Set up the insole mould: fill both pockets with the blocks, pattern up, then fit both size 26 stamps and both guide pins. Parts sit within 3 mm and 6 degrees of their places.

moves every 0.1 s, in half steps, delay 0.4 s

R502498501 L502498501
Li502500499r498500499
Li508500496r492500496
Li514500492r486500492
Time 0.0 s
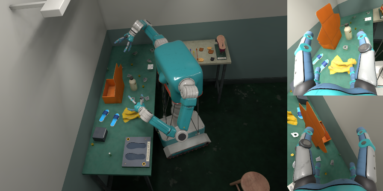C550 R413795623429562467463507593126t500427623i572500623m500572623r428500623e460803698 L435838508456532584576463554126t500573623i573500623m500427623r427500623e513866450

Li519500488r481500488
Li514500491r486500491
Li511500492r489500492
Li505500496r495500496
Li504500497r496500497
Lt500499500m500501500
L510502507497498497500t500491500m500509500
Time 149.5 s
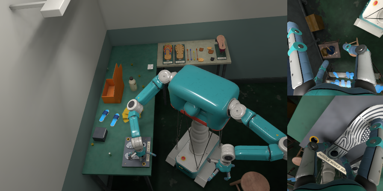C550 R442891423500600500505500600037t500475623i594500610m500526622r404500608e436835495 L567852370492598484451510587056t500535623i596500609m500465623r407500611e643788375

R502452501t500494501e495488497
R502466501i502500499
R502482501
Ri501500500m500501500r501500501
hold
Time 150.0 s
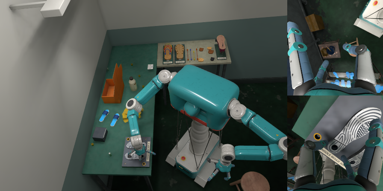C550 R442882423500600500505500600054t500466623i595500609m500534623r402500607e434832495 L567852370492598484451510587056t500535623i596500609m500465623r407500611e643788375

hold
Rt500498500i499500500m500502500r501500501
Rt500489502i494500504m500511502r507500505
Rt500478503i487500509m500524503r515500511
Rt500469500i482500510m500532500r520500512
Ri485500508m500528498r517500510
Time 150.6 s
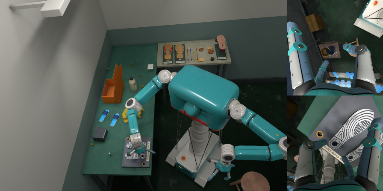C550 R442880423500600500505500600057t500465623i595500609m500535623r404500608e434831495 L567852370492598484451510587056t500535623i596500609m500465623r407500611e643788375

Rt500485498i491500504
Rt500492498m500507498
hold
Ri499500500
R499490511499502502500t500509500i491500500m500492500r509500500
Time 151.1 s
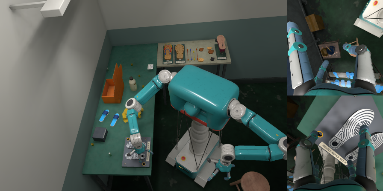C550 R442880423500600500505500600122t500433625i575500623m500569625r424500622e434831495 L567852370492598484451510587056t500535623i596500609m500465623r407500611e643788375

R496476529497506503500t500512500i488500500m500488500r513500500
R491464553489512506500t500511499i489500499
R488456578480516511500t500508499i490500499m500490499r509500499
R487452595473518516500t500506500i489500500m500490500r510500500
R487448604469520519500t500505500i488500500m500489500r511500500
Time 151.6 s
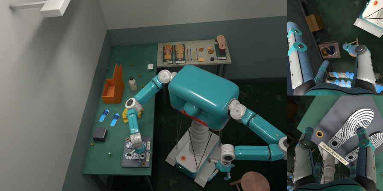C550 R442879424499600499506501600122t500432624i568500624m500568624r432500624e432831498 L567852370492598484451510587056t500535623i596500609m500465623r407500611e643788375

R490452608475526515500t500505500i488500500m500489500r511500500
R493462611483536508500t500506500i488500500m500489500r511500500e493490616
R494470609495542497500t500508500i488500500m500489500r511500500
R494478609507544485500t500508500i489500500m500488500r512500500
R495482608512546479500t500509500i495500500m500495500r505500500
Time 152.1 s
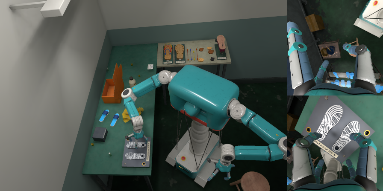C550 R438866448485596478522525594093t500445623i550500623m500551624r449500624e423829530 L567852370492598484451510587056t500535623i596500609m500465623r407500611e643788375

R498484609514548480500t500508500i495500500m500495500r505500500
R500484610514548480500t500505500i498500499m500498499r502500499
R500484610511548481500t500505499i488500497m500488497r512500497
R499484598509542484500t500503500i499500500m500498500r503500500
R499486579508534488500t500505501e534430575
